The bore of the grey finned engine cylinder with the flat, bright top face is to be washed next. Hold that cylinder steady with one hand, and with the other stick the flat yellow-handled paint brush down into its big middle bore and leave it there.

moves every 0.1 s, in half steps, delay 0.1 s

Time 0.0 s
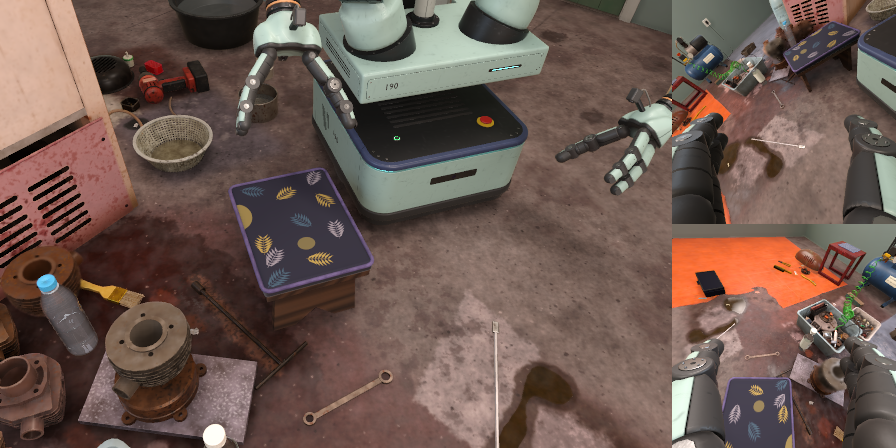C546 R487627432516562423405488471152t500408677i515590678m485590678e486514539 L635667457423553465487540591152t500592677i515409678m485409678e693559535

hold
R500506500 L500506500
R500520500e498518499 L500520500e500520500
R500534500e501536503 L500534500e499534502
R500538500e503544506 L500538500e499540502
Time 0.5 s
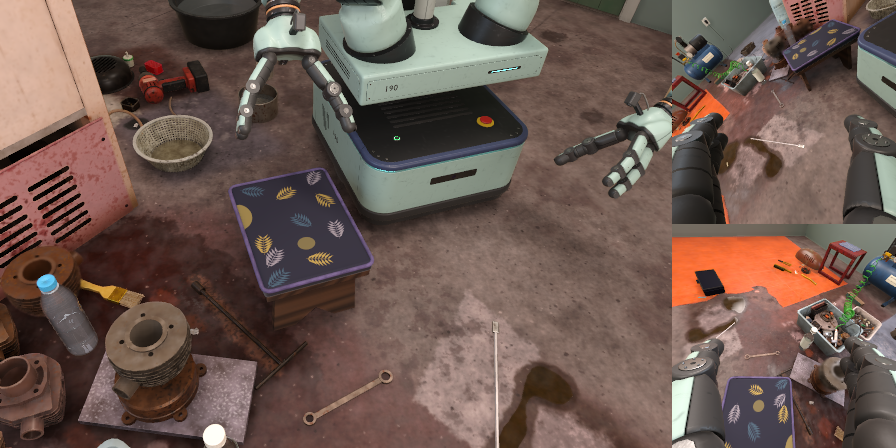C546 R487630432516562423405488471152t500408677i515590678m485590678e485515538 L635670457423553465487540591152t500592677i515409678m485409678e693561534

R500530500e503534504 L500530500e499532502
R500518500e502520501 L500518500e500518500
hold
R500500500
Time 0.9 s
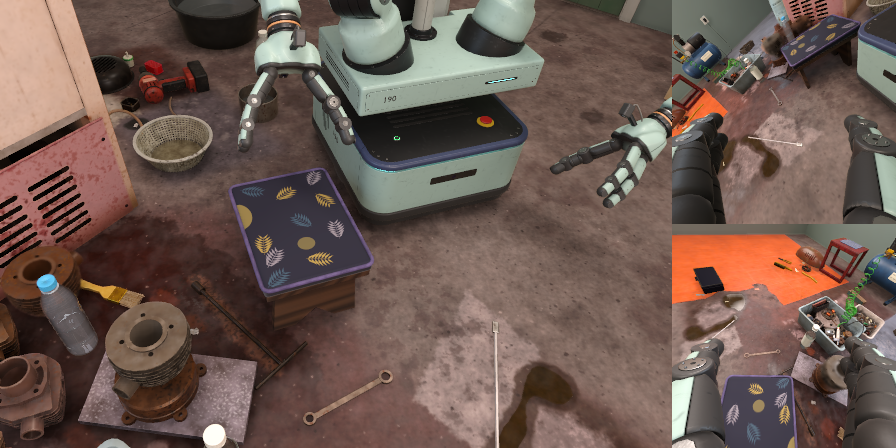C546 R487636432516562423405488471152t500408677i515590678m485590678e486522539 L635675457423553465487540591152t500592677i515409678m485409678e693568535

L500500500
hold
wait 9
R494506499500502500500
R483514498t500504500i500496500m500496500
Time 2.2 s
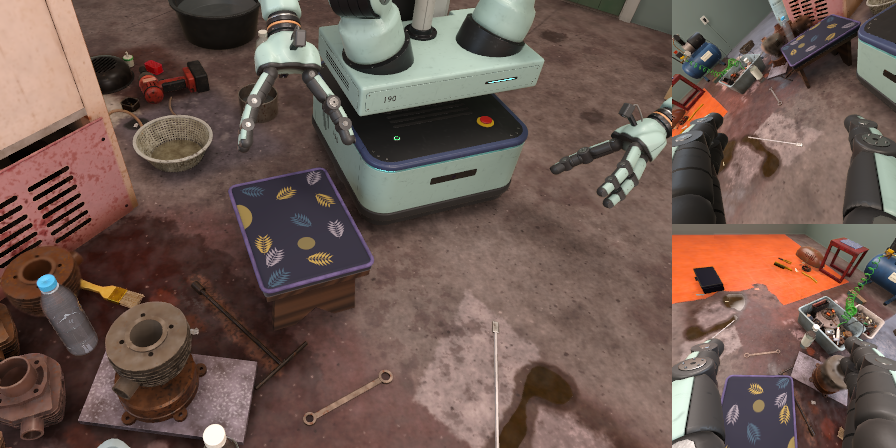C546 R487636432516562423405488471152t500408677i515590678m485590678e486522539 L635675457423553465487540591152t500592677i515409678m485409678e693568535

R468528496502506501500t500507500i500493500m500493500
R453542495502510501500t500510500i500490500m500490500
R439554495502512501500t500511500i500490500m500490500
R428560498502512501500t500509500i500489500m500489500
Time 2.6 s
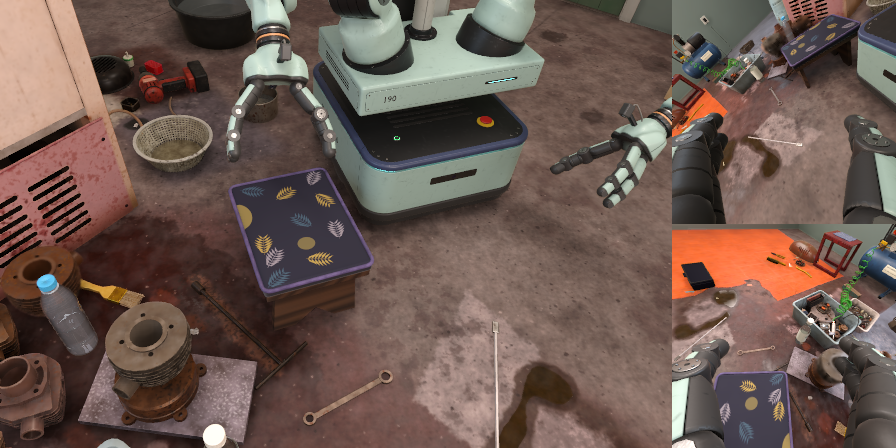C546 R479643431511563423404488476142t500417677i515581679m485581679e483524533 L635675457423553465487540591152t500592677i515409678m485409678e693568535

R422564501502512501500t500507500i500489500m500489500
R418566504501514503500t500506499i500490499m500490499
R419564507501514503500t500506499i500490499m500490499
R420564509502514501500t500506500i500491500m500491500
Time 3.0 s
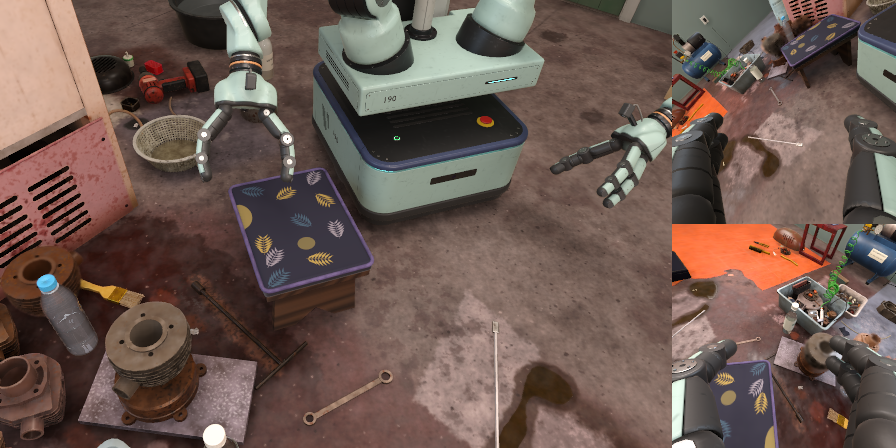C546 R462657431504564423402487485119t500427677i515568678m485568678e474530520 L635675457423553465487540591152t500592677i515409678m485409678e693568535

R416564512502514501500t500507500i500496500m500496500
R417564515502514501500t500508500i500496500m500496500
R418562517501514503500t500501500i500496500m500496500
R417562519501514503500t500511501i500487500m500487500
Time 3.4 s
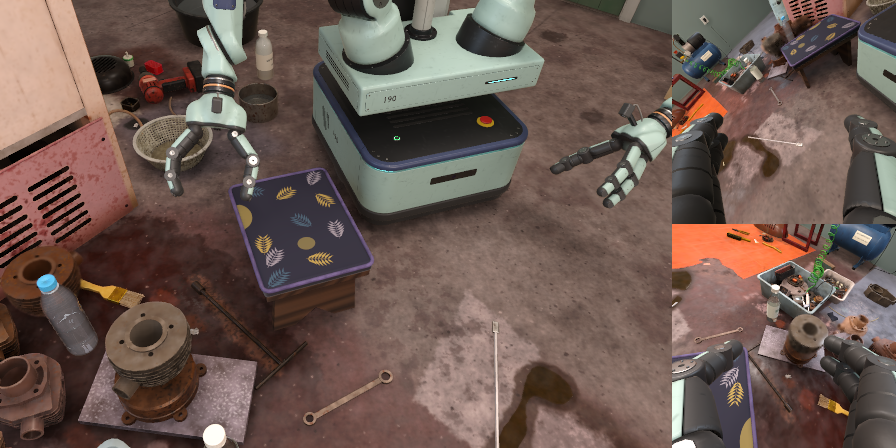C546 R442673435495565424401487496103t500435677i515561678m485561678e461543507 L635675457423553465487540591152t500592677i515409678m485409678e693568535

R418562522502512501500t500499500i500499500m500499500
R418562522502512501500t500503500i500502500m500502500e452554479
R418560522502514501500e453556482
R420560523502514501500e457556484
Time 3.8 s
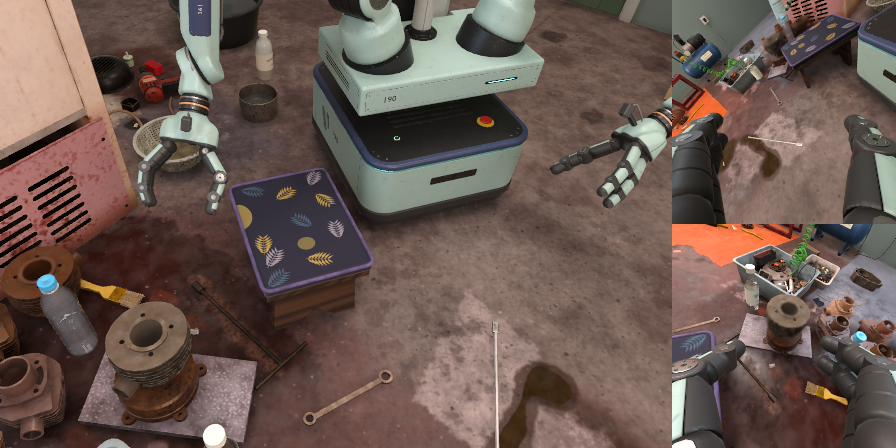C546 R426685439489565425401486503099t500437677i515558678m485558678e453552503 L635675457423553465487540591152t500592677i515409678m485409678e693568535

R419560525501514503500
R418562526503514504500i500501500m500501500
R419562525504512502500
R421562526502512501500
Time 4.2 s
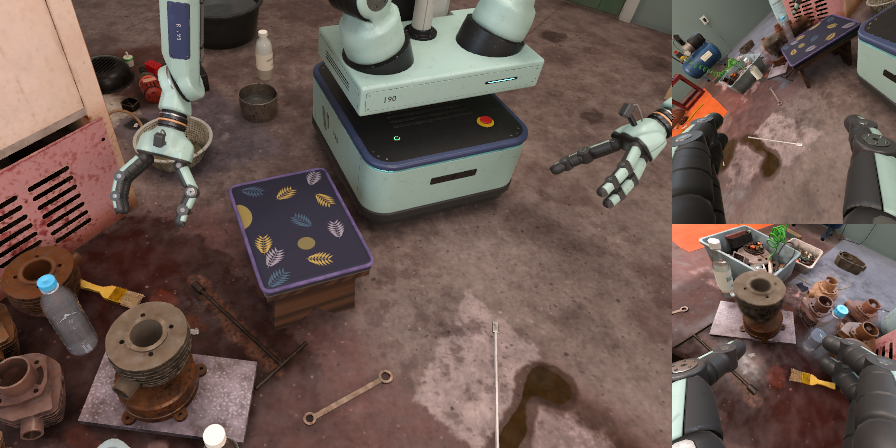C546 R408698444481566428402485513100t500438677i515560678m485560678e444565500 L635675457423553465487540591152t500592677i515409678m485409678e693568535

R421562526502514501500
R421562526501516503500e464566499
R421564526503516504500
R421564524504516502500
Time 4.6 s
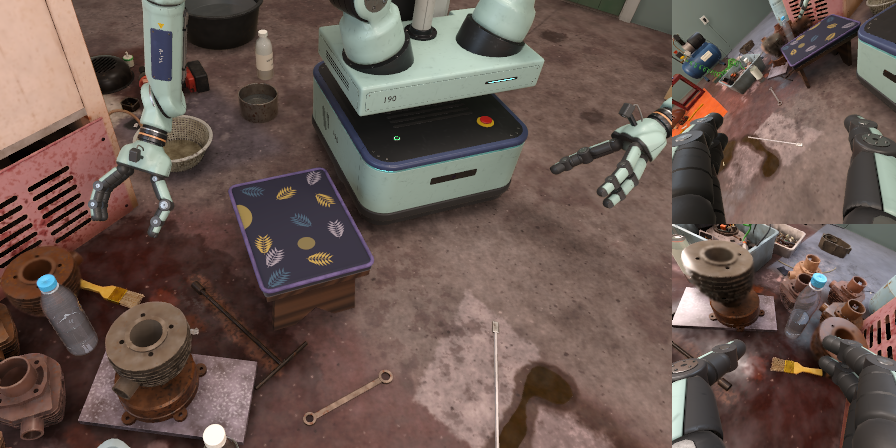C546 R390712450473567431404485522100t500438677i515560678m485560678e436579498 L635675457423553465487540591152t500592677i515409678m485409678e693568535

R423564520502516501500
R423566520501516503500
R424570518503518504500
R427570513504520502500e485576499
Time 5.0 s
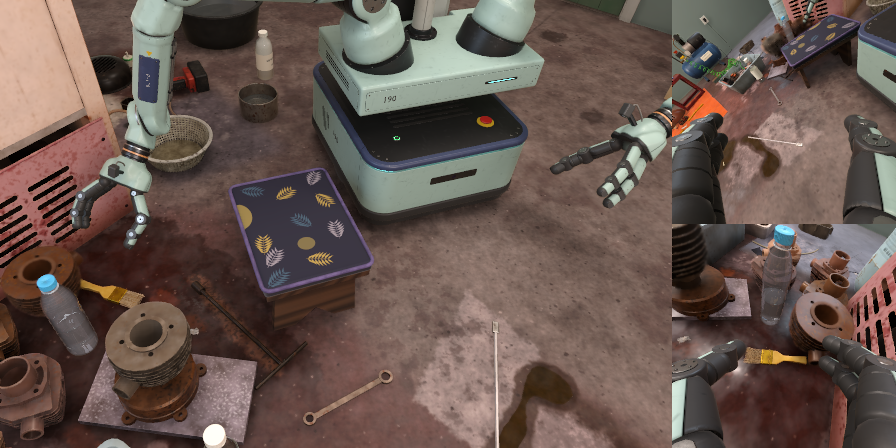C546 R371729455464568436408483534100t500438677i515560678m485560678e429599498 L635675457423553465487540591152t500592677i515409678m485409678e693568535

R430574508504522502500e487582500
R433576503503522504500
R443578492504524505500
R451576485505526503500
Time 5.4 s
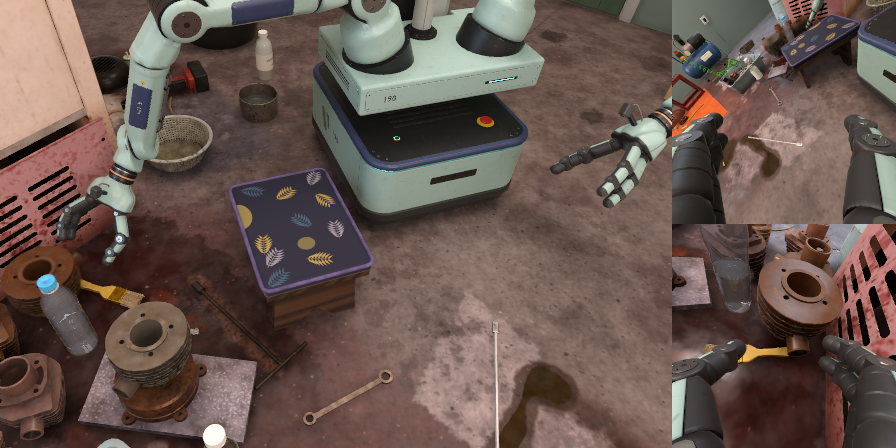C546 R356746456453569444414481548100t500438677i515560678m485560678e427618497 L635675457423553465487540591152t500592677i515409678m485409678e693567535

R464568474504526502500
R474558472503522504500
R485540476503516504500
R492524485504510502500
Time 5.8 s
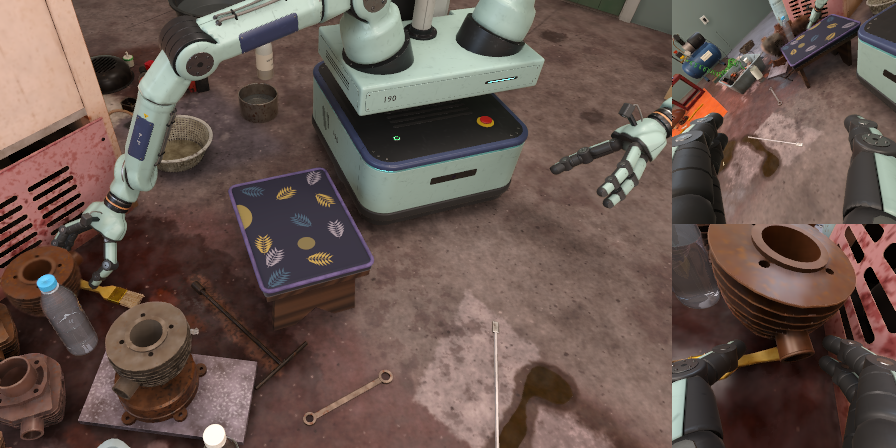C546 R349759452445569453423479560100t500438677i515560678m485560678e431633493 L635675457423553465487540591152t500592677i515409678m485409678e693567535

R498508490502506501500
hold
R501500498
hold
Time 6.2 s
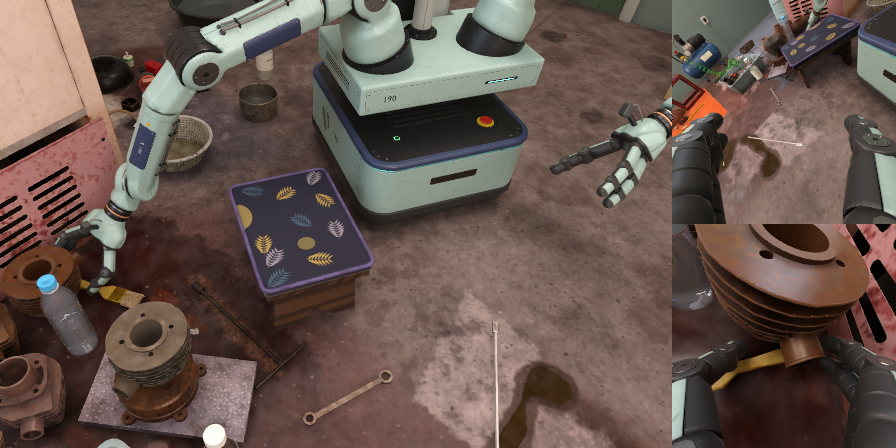C546 R349760450444569455424479562100t500438677i515560678m485560678e433635491 L635675457423553465487540591152t500592677i515409678m485409678e693567535

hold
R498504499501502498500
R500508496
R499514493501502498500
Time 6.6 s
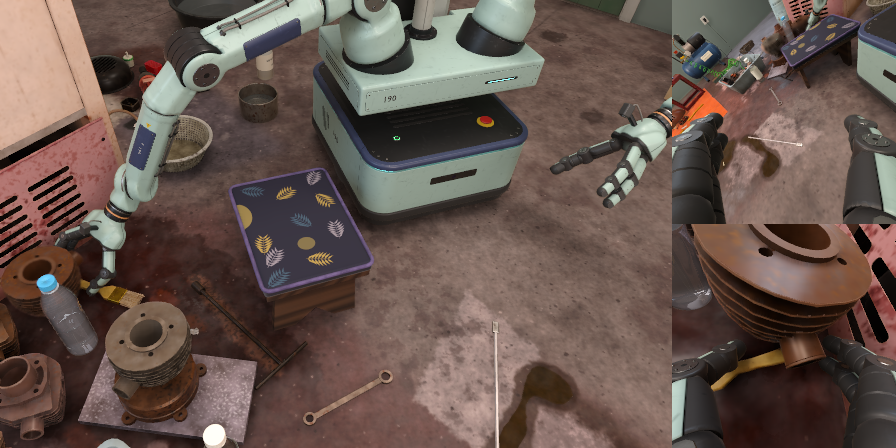C546 R349760450444570456425479562100t500438677i515560678m485560678e433635491 L635675457423553465487540591152t500592677i515409678m485409678e693568535

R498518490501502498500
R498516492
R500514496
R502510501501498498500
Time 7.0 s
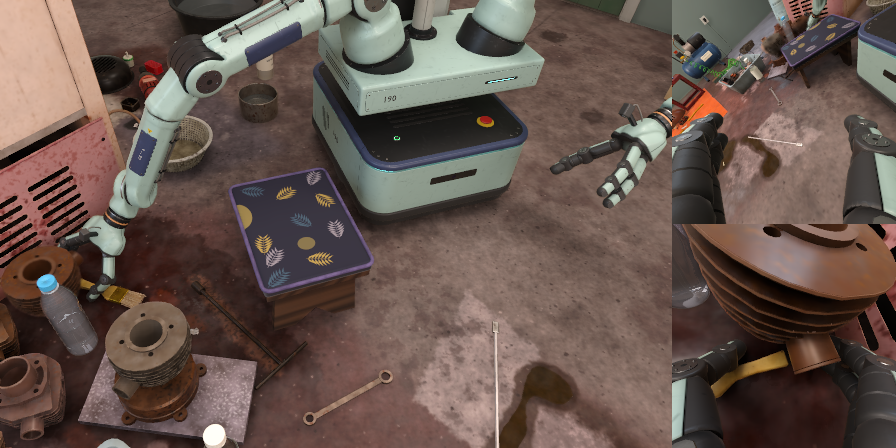C546 R349764449444570456425479563100t500438677i515560678m485560678e433639492 L635675457423553465487540591152t500592677i515409678m485409678e693568535

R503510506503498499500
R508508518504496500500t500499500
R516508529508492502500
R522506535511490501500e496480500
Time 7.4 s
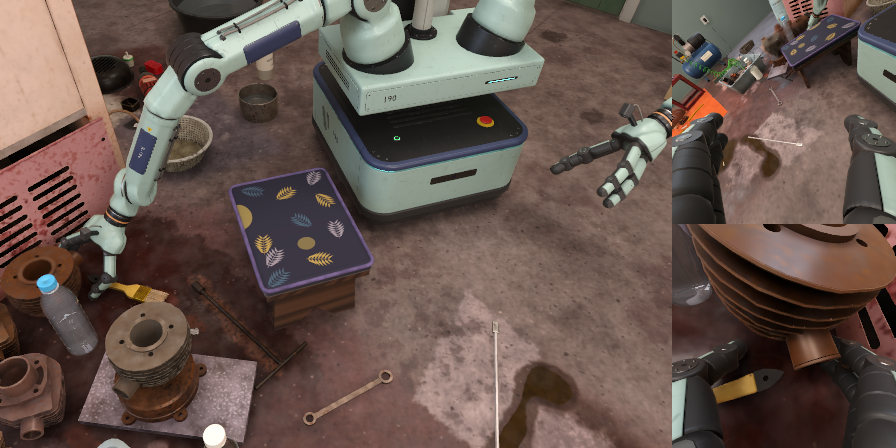C546 R350764450445571455424480561099t500439677i515560678m485560678e433639493 L635675457423553465487540591152t500592677i515409678m485409678e693568535

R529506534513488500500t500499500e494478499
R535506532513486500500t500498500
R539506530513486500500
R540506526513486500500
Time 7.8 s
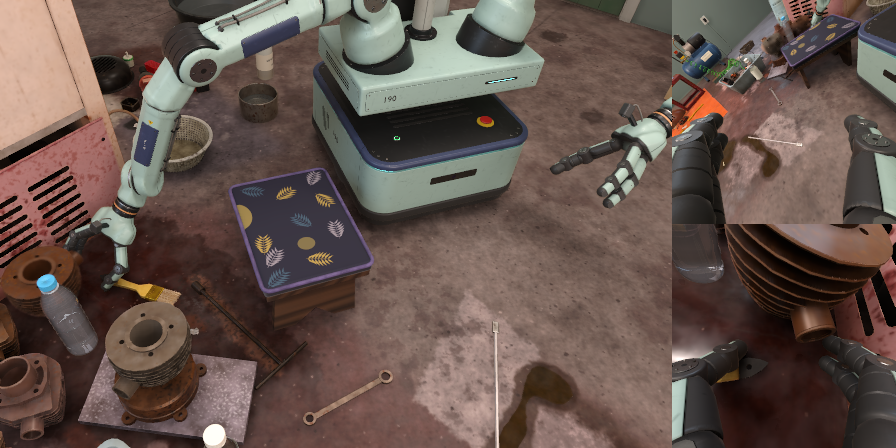C546 R355763456449573455419476554098t500440677i515560678m485560678e431634493 L635675457423553465487540591152t500592677i515409678m485409678e693568535

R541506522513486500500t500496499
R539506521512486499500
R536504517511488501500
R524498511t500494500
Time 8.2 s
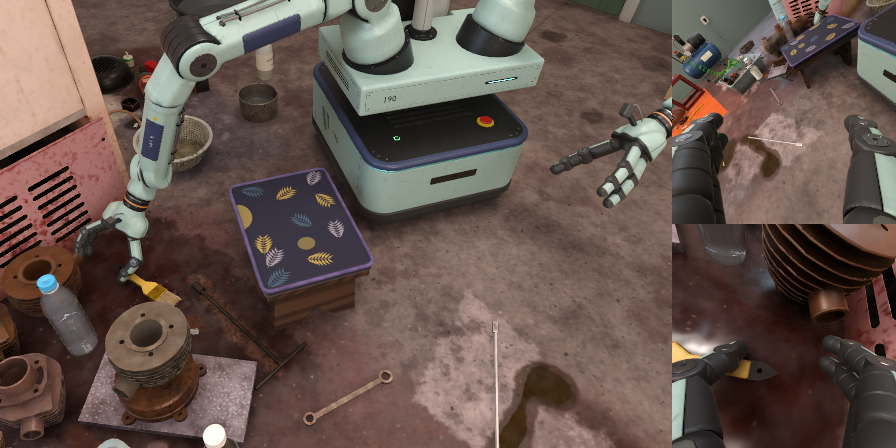C546 R363763460452576456415473546097t500440676i515560678m485560678e432629490 L635675457423553465487540591152t500592677i515409678m485409678e693568535

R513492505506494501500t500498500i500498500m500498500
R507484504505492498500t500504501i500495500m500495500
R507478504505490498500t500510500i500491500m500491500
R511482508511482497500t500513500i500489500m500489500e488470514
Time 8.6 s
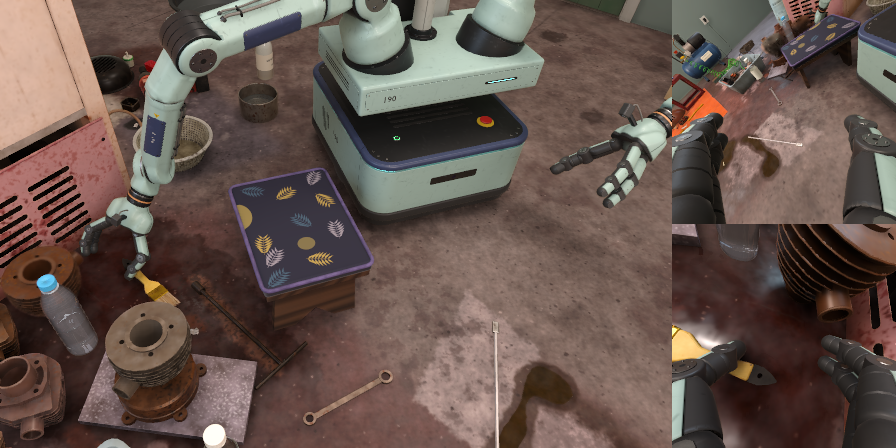C546 R365760461455578456413472540095t500440677i515558678m485558678e433626489 L635675457423553465487540591152t500592677i515409678m485409678e693568535

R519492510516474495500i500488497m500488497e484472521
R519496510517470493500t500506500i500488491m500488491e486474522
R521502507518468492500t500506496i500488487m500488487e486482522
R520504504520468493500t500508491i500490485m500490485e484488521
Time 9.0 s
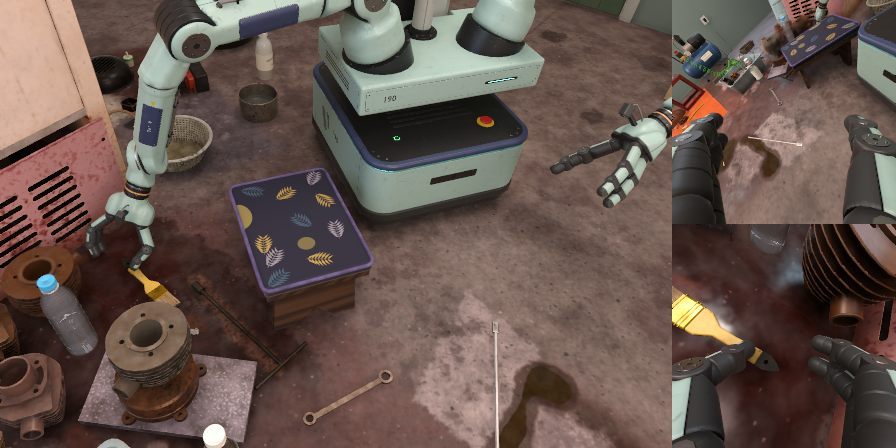C546 R371759463468585459405472516066t500452676i515540670m485540670e430619493 L635675457423553465487540591152t500592677i515409678m485409678e693568535

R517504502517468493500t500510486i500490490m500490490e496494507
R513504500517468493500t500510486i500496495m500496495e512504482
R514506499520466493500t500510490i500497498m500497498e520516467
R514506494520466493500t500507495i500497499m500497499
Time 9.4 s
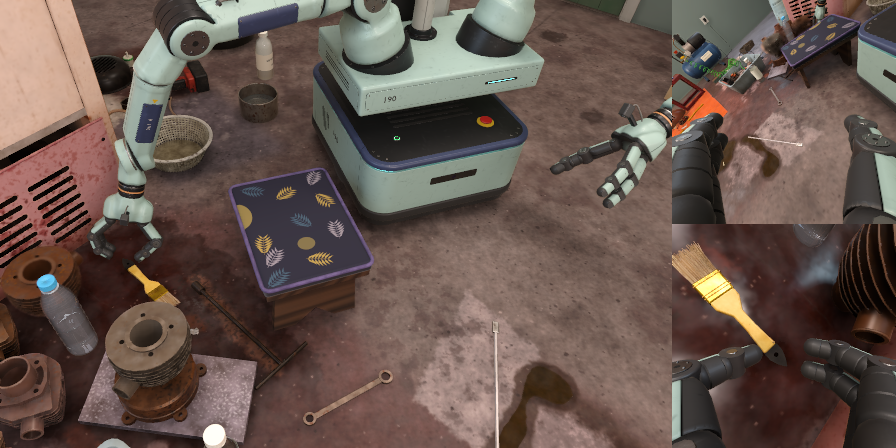C546 R374760464480591464403475492046t500464661i515532661m485532661e430619492 L635676457423553465487540591152t500592677i515409678m485409678e693568535

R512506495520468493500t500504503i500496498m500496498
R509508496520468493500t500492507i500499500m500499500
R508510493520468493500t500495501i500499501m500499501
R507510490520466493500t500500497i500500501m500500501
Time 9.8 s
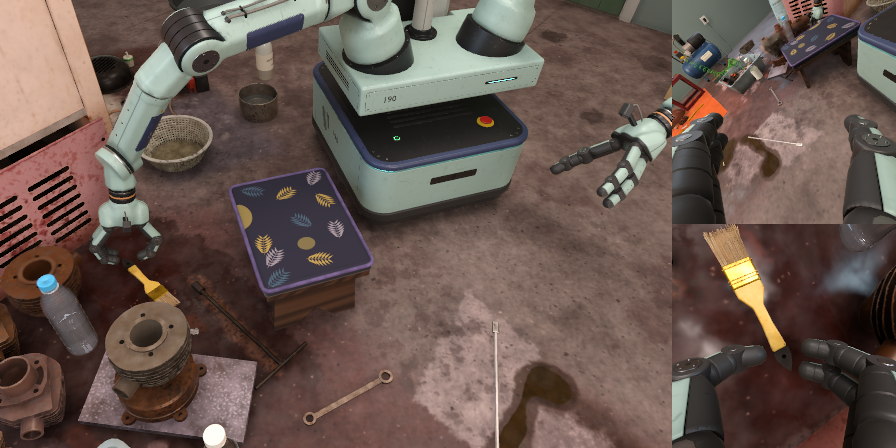C546 R376762463493596474408484466042t500465663i515529659m485529659e435623486 L635675457423553465487540591152t500592677i515409678m485409678e693568535

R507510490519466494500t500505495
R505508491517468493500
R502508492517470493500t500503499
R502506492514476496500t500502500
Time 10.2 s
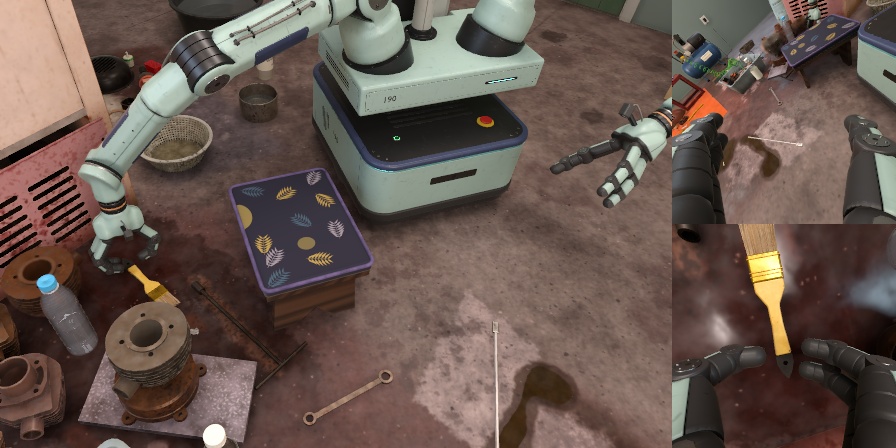C546 R378764461503599487418495442039t500468659i515529660m485529660e439632482 L635675457423553465487540591152t500592677i515409678m485409678e693568535

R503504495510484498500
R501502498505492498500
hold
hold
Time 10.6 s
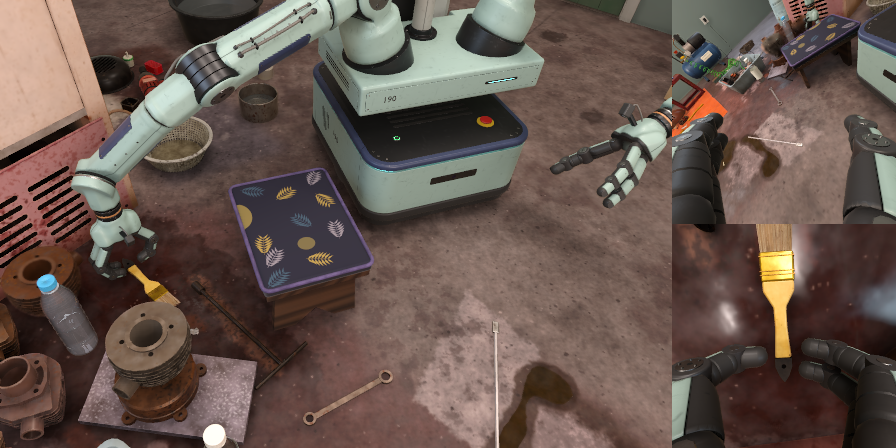C546 R378765460506600494425500434038t500469659i515529660m485529660e440639482 L635675457423553465487540591152t500592677i515409678m485409678e693568535

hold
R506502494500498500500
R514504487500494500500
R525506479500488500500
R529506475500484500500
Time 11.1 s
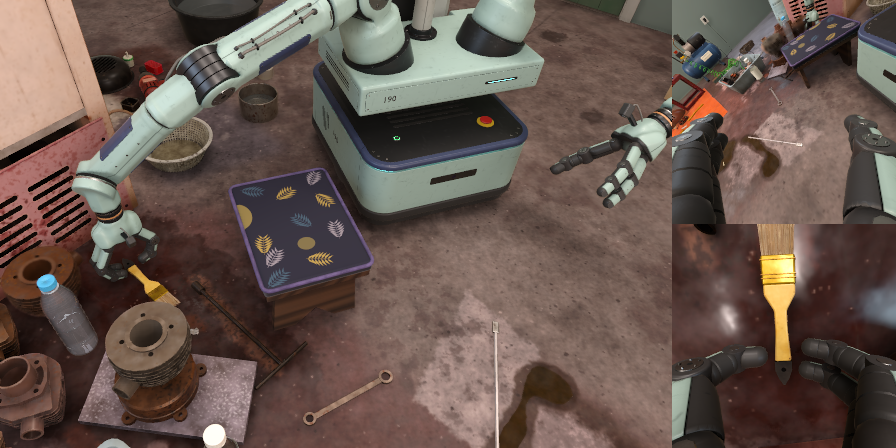C546 R380765459506600494426500433038t500469659i515529660m485529660e441639481 L635675457423553465487540591152t500592677i515409678m485409678e693568535

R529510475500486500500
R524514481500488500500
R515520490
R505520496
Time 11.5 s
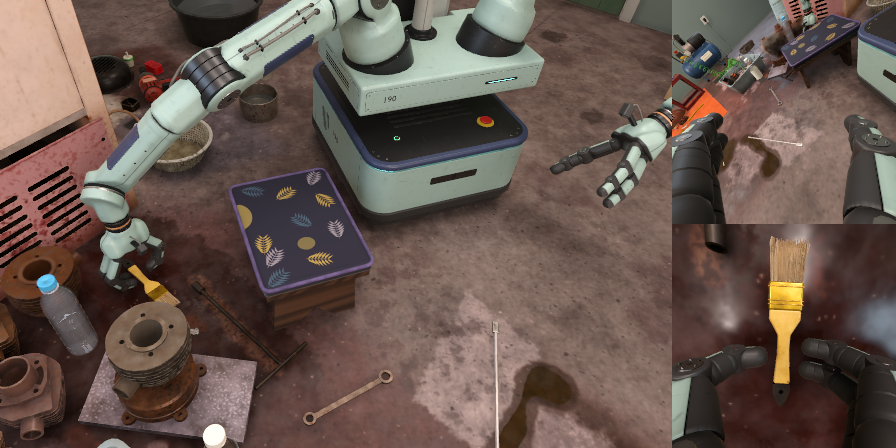C546 R385768454507600495434500425038t500469659i515529660m485529660e444639478 L635675457423553465487540591152t500592677i515409678m485409678e693568535

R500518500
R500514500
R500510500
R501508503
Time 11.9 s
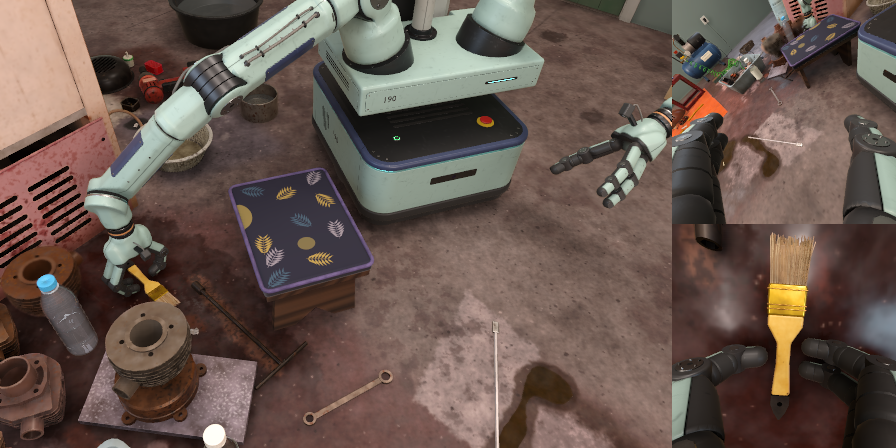C546 R386771453506600495434500425037t500469659i515529660m485529659e444643479 L635675457423553465487540591152t500592677i515409678m485409678e693568535

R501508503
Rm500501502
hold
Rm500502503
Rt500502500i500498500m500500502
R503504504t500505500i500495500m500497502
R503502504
